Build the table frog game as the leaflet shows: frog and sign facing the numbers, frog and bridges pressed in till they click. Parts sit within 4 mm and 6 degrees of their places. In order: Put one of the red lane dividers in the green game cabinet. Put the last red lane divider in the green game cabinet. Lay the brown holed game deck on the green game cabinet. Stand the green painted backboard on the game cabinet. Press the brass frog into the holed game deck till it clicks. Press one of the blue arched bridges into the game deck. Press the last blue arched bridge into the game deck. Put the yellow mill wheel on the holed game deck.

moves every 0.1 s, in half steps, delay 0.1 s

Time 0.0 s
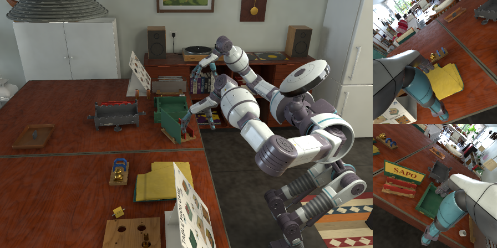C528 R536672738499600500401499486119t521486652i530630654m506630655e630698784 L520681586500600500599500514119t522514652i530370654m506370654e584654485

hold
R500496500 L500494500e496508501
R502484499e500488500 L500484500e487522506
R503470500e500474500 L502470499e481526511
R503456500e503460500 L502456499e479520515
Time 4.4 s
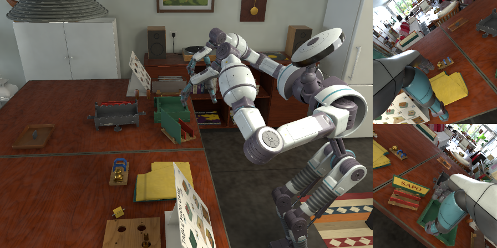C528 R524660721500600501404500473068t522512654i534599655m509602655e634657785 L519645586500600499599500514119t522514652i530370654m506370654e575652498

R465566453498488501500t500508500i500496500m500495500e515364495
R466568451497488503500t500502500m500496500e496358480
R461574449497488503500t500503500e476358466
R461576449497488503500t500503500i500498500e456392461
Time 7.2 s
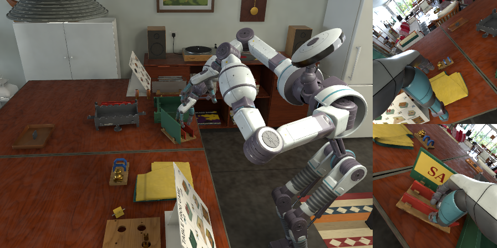C528 R503732692500600500413500451019t522539654i534580654m509577654e600615766 L519645586500600499599501514119t522514652i530370654m506370654e575652498

Rt499505500i500496500m500495500
Rt500505500i500495500m500495500
Rt500505500i500495500m500495500
Rt500505500i500495500m500495500
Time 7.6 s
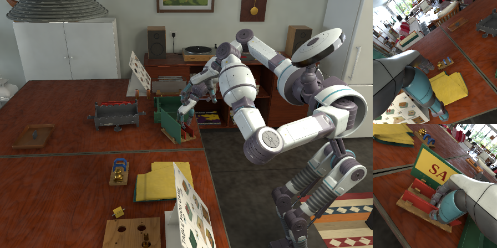C528 R504733692499600500413499451008t521545654i534575655m509571655e600616766 L519645586500600499599501514119t522514652i530370654m506370654e575652498

Rt500501500i500495500m500500499
R500502500t500500499i500495500m500500499
Ri500497500
Rt501509498i499499499m499495499
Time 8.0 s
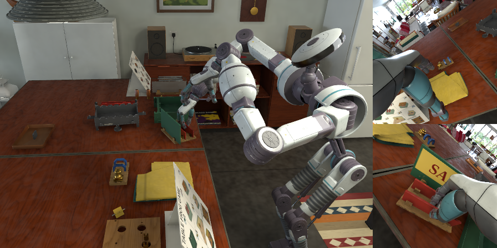C528 R504733692499600500413499451004t521545654i534569655m509570654e600616766 L519645586500600499599500514119t522514652i530370654m506370654e575652498

Rt501515496i499497498m499493498
Rt502519494i499494497m499492497
Rt502516494
Rt502516495
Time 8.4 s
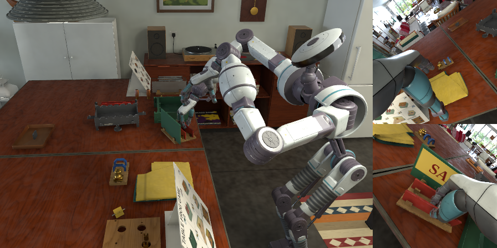C528 R503733692499600500413499451001t521548653i534569654m509569655e600616766 L519645586500600499599500514119t522514652i530370654m506370654e575652498

Rt501515495m499491496
hold
Rt502515495m500493497
Rt503515495
hold
Rm499493497
hold
Rt502515495m499494497
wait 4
R500482500
R500460500
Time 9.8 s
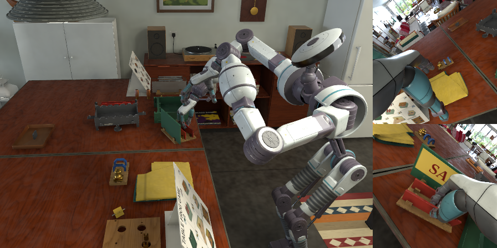C528 R503733692499600500413499451001t522548653i534569654m509569655e600616766 L519645586500600499599500514119t522514652i530370654m506370654e575652498

R499436498
R502426499
R502434499
R500452500
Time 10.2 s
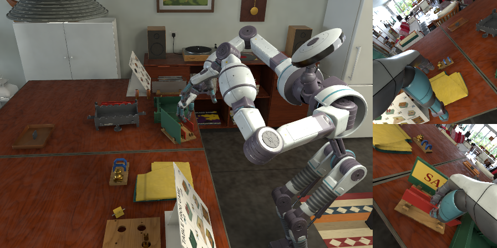C528 R504721692499600500413499451001t522548653i534569654m509569655e604611767 L519645586500600499599500514119t522514652i530370654m506370654e575652498

R498476501
hold
R499500498
hold
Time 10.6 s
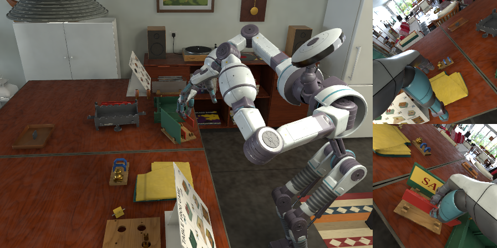C528 R503716692499600500413499451001t522548653i534569654m509569655e607609768 L519645586500600499599500514119t522514652i530370654m506370654e575652498

R500496500
R500484503500498500500
R496470511500494500500
R488460529500484500500e528538529
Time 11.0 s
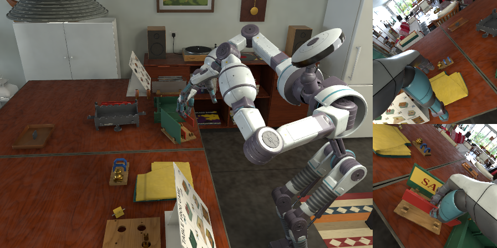C528 R503714693499600500413499450001t522548653i534569654m509569655e607609768 L519645586500600499599500514119t522514652i530370654m506370654e575652498

R481458548500472500500e532570541
R475468566499462498500e527588540
R473478576497456500500e516588531
R471484583497454500500e500564516
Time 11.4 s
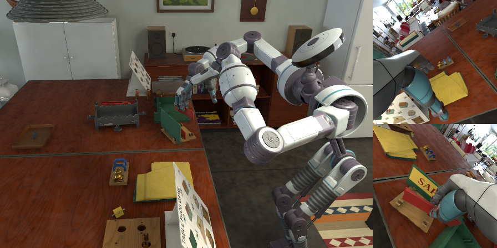C528 R499706703499600500426499433001t522548653i534569654m509569655e613621774 L520645586500600499599501514119t522514652i530370654m506370654e575652498

R468490588498452501500e484534500
R466494592500448500500e461516486
R462498601500442500500
R458502607500438500500
